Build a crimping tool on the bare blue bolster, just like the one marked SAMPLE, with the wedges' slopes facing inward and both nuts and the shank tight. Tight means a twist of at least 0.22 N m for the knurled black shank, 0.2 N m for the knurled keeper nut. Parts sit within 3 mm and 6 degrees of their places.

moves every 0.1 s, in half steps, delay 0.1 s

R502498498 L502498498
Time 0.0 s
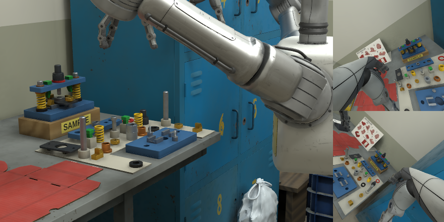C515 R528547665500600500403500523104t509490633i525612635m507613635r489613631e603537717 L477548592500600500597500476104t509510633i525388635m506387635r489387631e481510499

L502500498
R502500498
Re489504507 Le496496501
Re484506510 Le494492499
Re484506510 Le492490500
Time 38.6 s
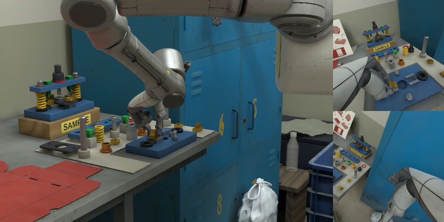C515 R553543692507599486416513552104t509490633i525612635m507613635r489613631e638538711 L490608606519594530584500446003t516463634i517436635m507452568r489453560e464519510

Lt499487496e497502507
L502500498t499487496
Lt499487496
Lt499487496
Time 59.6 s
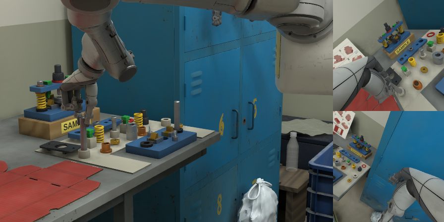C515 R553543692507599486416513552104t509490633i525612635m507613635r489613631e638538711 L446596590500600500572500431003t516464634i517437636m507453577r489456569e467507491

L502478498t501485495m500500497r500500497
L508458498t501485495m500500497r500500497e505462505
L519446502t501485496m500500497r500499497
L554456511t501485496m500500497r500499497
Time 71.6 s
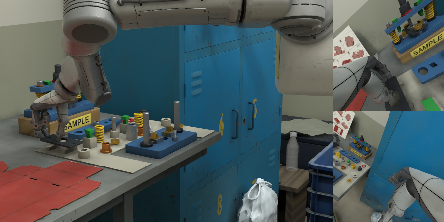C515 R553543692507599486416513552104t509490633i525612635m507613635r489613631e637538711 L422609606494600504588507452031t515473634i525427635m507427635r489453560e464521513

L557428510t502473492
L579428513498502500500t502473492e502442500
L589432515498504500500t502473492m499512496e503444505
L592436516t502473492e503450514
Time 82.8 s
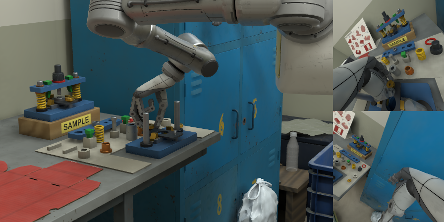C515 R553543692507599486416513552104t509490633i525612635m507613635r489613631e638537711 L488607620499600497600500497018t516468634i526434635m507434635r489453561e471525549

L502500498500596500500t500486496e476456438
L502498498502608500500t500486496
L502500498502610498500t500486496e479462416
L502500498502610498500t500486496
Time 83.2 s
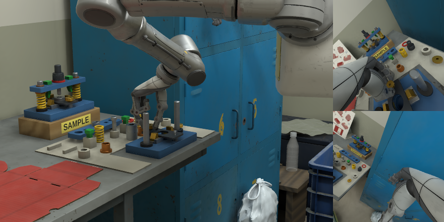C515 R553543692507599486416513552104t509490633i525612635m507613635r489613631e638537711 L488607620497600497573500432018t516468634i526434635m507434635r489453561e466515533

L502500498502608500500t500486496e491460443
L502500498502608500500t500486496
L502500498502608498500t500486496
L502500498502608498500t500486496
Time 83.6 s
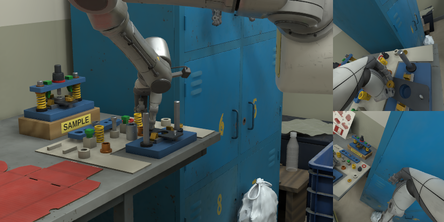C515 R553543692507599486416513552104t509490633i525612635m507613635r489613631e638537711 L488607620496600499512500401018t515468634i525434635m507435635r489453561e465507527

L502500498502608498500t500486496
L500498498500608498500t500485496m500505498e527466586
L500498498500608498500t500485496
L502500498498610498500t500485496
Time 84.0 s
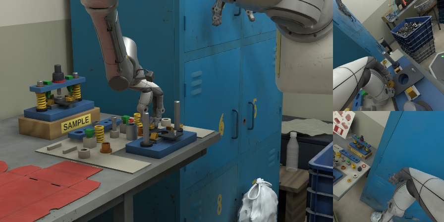C515 R553543692507599486416513552104t509490633i525612635m507613635r489613631e638537711 L488607620497600503437500423017t515468634i526434635m507435635r489453561e470497538

L502498500500610500500t500486496e523540583
L502498500500608500500t500486496e514570562
L502500498498608500500t500486496e514584554
L502500498496608501500t500486496e527570566
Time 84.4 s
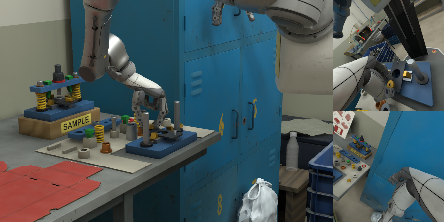C515 R553543692507599486416513552104t509490633i525612635m507613635r489613631e638537711 L488607620501600505400501503017t516468634i526434635m507435635r489453561e474508556

L502500500497608503500t500486496
L502500500498608502500t500486496e549520581
L502500498498608502500t500486496e543516566
L502500498498608500500t500486496e533520548
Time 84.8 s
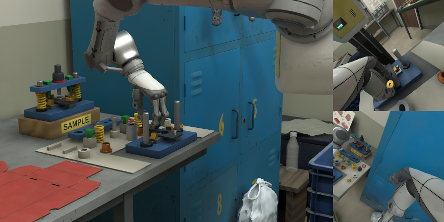C515 R553543692507599486416513552104t509490633i525612635m507613635r489613631e638537711 L488608620503600503426500567017t516467634i526433636m507434635r489453561e481513567

L502500498498608500500t500486496e521524530
L503500497498608502500t500486496e509526514
L502500500498608502500t500486496e503514505
L502500500498608502500t500486496
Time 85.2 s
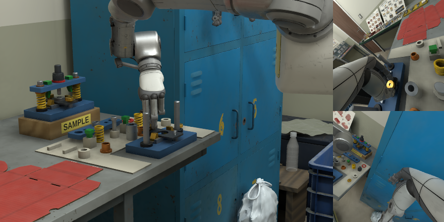C515 R553543692507599486416513552104t509490633i525612635m507613635r489613631e638537711 L488608620504600500506500600017t516468634i526434635m507435635r489453561e484517573

L502500500500586502500t500486496
L502498500500542502500t500486496e514466515
Lt499487496e519468520
L502500498500502500500t500494498i500503499m500503499
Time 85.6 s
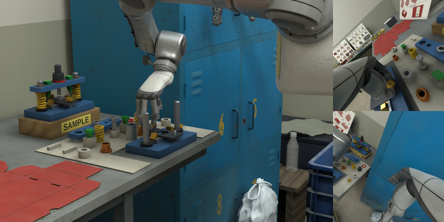C515 R553543692507599486416513552104t509490633i525612635m507613635r489613631e638537711 L488608620503600498553500585017t516467634i526433636m507434635r489453561e487509575

L502500498500506500500t500501500i499500500m500501500
L502500498500506500500i500499500m500499500
hold
L502498500500472500500t500501500i500499500m500499500
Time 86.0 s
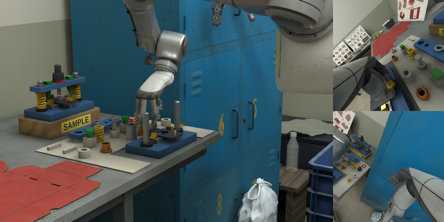C515 R553543692507599486416513552104t509490633i525612635m507613635r489613631e638537711 L488608620503600498555500583020t515469634i526432636m507434635r489453561e487508575

L502498498502428500500i500498500m500498500
L502500498502400500500t499505500i500494500m500494500r500501501
L500500498502394500500i500493500m500492500r500502505
L502498498502392498500i500495500r500501506
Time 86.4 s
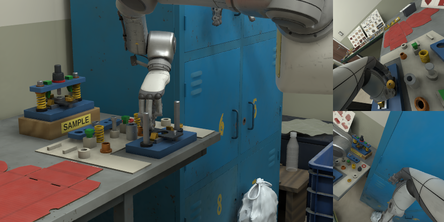C515 R553543692507599486416513552104t509490633i525612635m507613635r489613631e638537711 L488608620503600500514500599025t515471634i526429636m507430635r489454561e485514574

L501498496502392498500t500501500m500497500r500501506
L501498496502392498500r500501505
L501498496503392497500m500501500r500501504
L501498496503392497500i500501500r500501503
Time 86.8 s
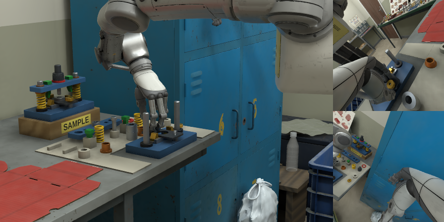C515 R553543692507599486416513552104t509490633i525612635m507613635r489613631e638537711 L488608620502600503430499571034t515474634i526424636m507424635r489456569e477526560

L501498496503392497500
L501498496503392495500
L501498496503392495500
L501498496503392495500
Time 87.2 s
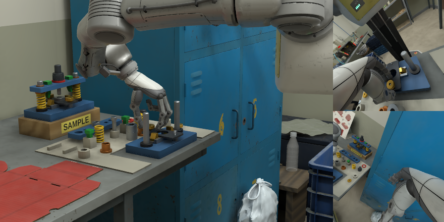C515 R553543692507599486416513552104t509490633i525612635m507613635r489613631e638537711 L488608620500600505400500509033t515474634i526425636m507425635r489457571e470528545

L502496498503392497500
L502496498503392497500
L502496498503392497500
L504496499503392497500
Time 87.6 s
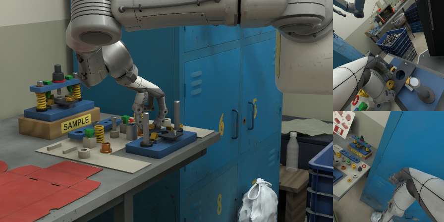C515 R553543692507599486416513552104t509490633i525612635m507613635r489613631e638537711 L487608620498600504432501427033t515474634i526425636m507425635r489457571e465520524

L508496500503392495500
L511494502505394495500e557322637
L504494501503392497500e572366642
L492496493500390500500e561430607
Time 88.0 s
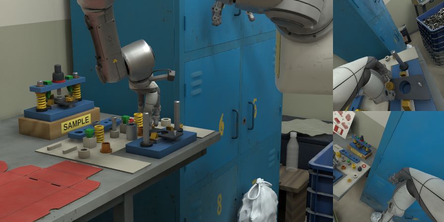C515 R553543692507599486416514553104t509490633i525612635m507613635r489613631e638537711 L489607621500600504506504400034t514475634i526425636m507425635r489457571e474489546

L490498490498390502500t500498500e536482572
L493500489498392502500e512522544
L499504488496392501500e493558526
L505502493496392501500e483592516
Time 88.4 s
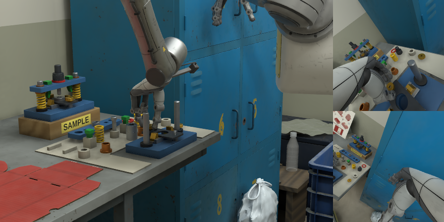C515 R553543692507599486416514552104t509490633i525612635m507613635r489613631e638537711 L487607621500600503570502429033t515474634i526425636m507425635r489457571e478488554

L505500495496394501500e476624503
L507498494496420501500e484604503
L507500492496464501500e497552507
L503498497e501516506
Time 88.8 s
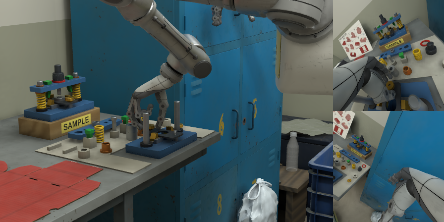C515 R553543692507599486416513552104t509490633i525612635m507613635r489613631e638537711 L488607620501600501600499496032t515474634i526425636m507425635r489457571e473510554

hold
hold
hold
Lt500498500i500503500m500502500
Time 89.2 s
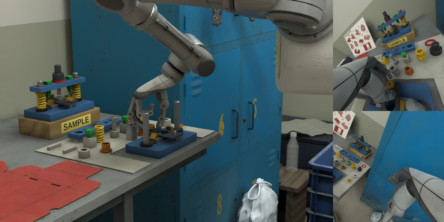C515 R553543692507599486416513552104t509490633i525612635m507613635r489613631e638537711 L488608620500600500600500497032t515474634i526425636m507425635r489457571e474511555

Lt501495500i500506500m500505500
Li500506500
Lt501495500i500506500m500505500
Lt501496500i500506500m500505500
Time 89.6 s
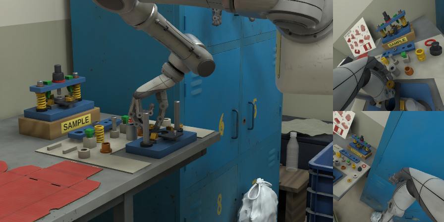C515 R553543692507599486416513552104t509490633i525612635m507613635r489613631e638537711 L488608620500600500600500497023t515469634i526431636m507430635r489457571e474511555

Lt500499500i500502499m500505500
Lt500498499i499503499m500501499
Lt501492498i499505498m500502498r500500499
Lt501487497i499507498m499504498r500500497
Lt501490497
L502498498500510500500t501490497r500500497
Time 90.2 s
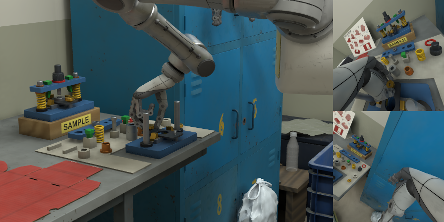C515 R553543692507599486416513552104t509490633i525612635m507613635r489613631e638537711 L488608620500600500600500497018t516467634i526434636m507432635r489457569e474511555

L500498498500548500500t501490497r500500497
L500498498502586500500t500490497r500500497e479472443
L500498498502604500500t501489497m501504498r500500497
L502498498502608500500t501487496i499506498m501504498r500499497e475476417
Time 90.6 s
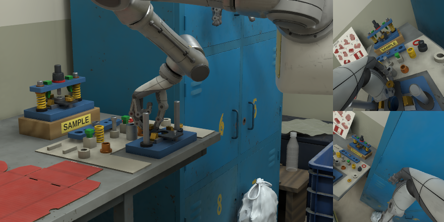C515 R553543692507599486416513552104t509490633i525612635m507613635r489613631e638537711 L488608620500600500593500464017t516467634i526435635m506433635r489457566e471508548

L502498498502608500500t501486496i499507498m500505498r500499497
L502498498502610498500t501486496r500499497e487482433
L500498498502608498500t501486496r500499498
L500498498502608498500t501486496i498506498
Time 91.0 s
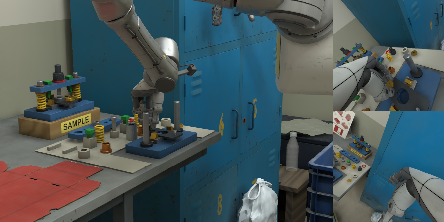C515 R553543692507599486416513552104t509490633i525612635m507613635r489613631e638537711 L488608620499600499539500408017t516467634i526435635m506433634r489456562e467503533

L500498498502608498500t500486496r500498499
L500498498502608498500t500486496
L500498500500608498500t500486496
L500498500500608500500t500486496e512518565
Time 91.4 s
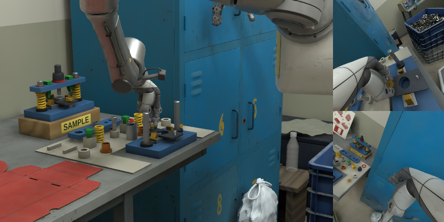C515 R553543692507599486416513552104t509490633i525612635m507613635r489613631e638537711 L488608620500600500460500408017t516467634i526435635m506434634r489454560e468500533

L500498500500608500500t500486496
L500498500500608498500t500486496
L502498500498608498500t500486496i499507498e528544588
L502498500498608500500t500486496e528558578
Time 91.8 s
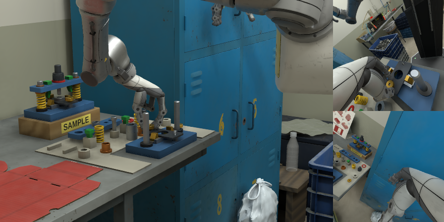C515 R553543692507599486416513552104t509490633i525612635m507613635r489613631e638537711 L488608620500600501403500475017t516467634i526434635m506433635r489453560e472507551

L502498500498606500500t500486496
L502498500498608500500t500486496e543540583
L504498499498608502500t499487496
L504498499498608502500t499487496i498508498
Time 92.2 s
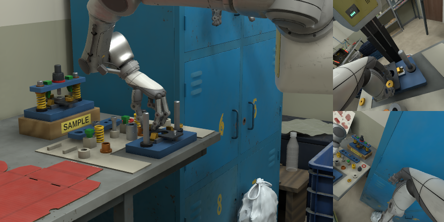C515 R553543692507599486416513553104t509490633i525612635m507613635r489613631e638537711 L487608620501600501415500553017t516467634i526434635m506433635r489453560e480514566

L504498499498608502500t499487496e536516553
L503498497498608500500t499487496e519528529
Re500502500 L503500497498608500500t499486496e509528514
Re498502500 L504500499498608502500t499486496e503516505
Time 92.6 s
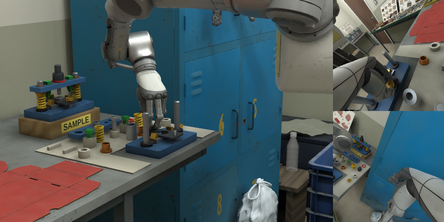C515 R553543692507599486416513552104t509490633i525612635m507613635r489613631e638537711 L487608620501600501469500595017t516467634i526435636m506434635r489453560e484516572

L504498499500608502500t499486496i499506498m501504499
L504498499500598502500t499485496
L504498499498560502500t499485496e514464515
Lt499486496e516472517
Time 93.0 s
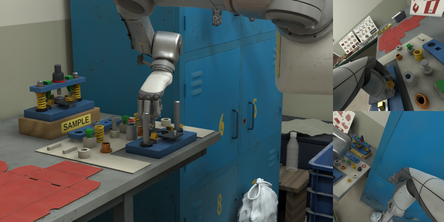C515 R553543692507599486416513552104t509490633i525612635m507613635r489613631e638537711 L488608620500600500550500587017t516467634i526435636m507433635r489453560e485511574

L502500498500504500500t499491498i499505499m500503499e516476517
L502498498502504500500t500498500i500501500m500501500e508490510
L502498498500506500500t500501500i500499500m500499500e500500498
hold
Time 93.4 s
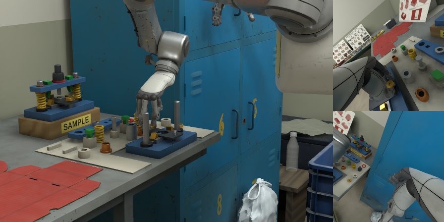C515 R553543692507599486416513552104t509490633i525612635m507613635r489613631e638537711 L488608620500600500554500584018t516467634i526434636m507433635r489453560e487507575

L502500498500488500500t500501500i500499500m500499500
L502500500500448500500i500499500m500499500
L502498500500410500500t500503500i500496500m500496500
L502498498502394500500t499506500i500490499m500493500r500502504
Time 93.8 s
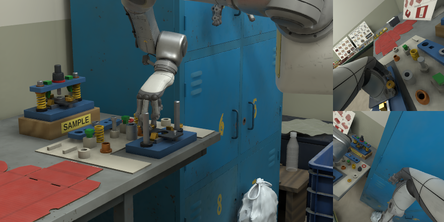C515 R553543692507599486416513552104t509490633i525612635m507613635r489613631e638537711 L488608620500600499532501595022t515469634i527432636m507431635r489453560e486514575

L501500496502392500500t499504500i499491499r500501506
L501500496500392500500i499496500m500497500r500501506
L502498498500392500500r500501506
L499498496502392500500r500502505
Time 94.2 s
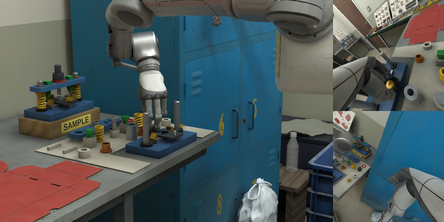C515 R553543692507599486416513552104t509490633i525612635m507613635r489613631e638537711 L488608620500600500462500593034t515474634i526423635m507425635r489455566e483522570

L501498496502392500500
L501498496502392500500
L501498496502392500500
L501498496502390498500e461506400
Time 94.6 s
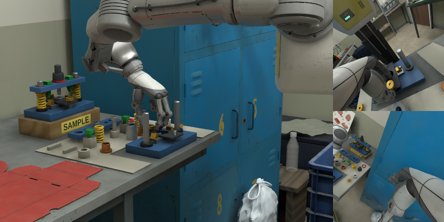C515 R553543692507599486416513552104t509490633i525612635m507613635r489613631e638537711 L488608620499600499407499537033t515474634i526424636m507425635r489457571e474528555

L502496498503390497500
L502496498504392499500
L501498496504392499500
L501498496504390499500
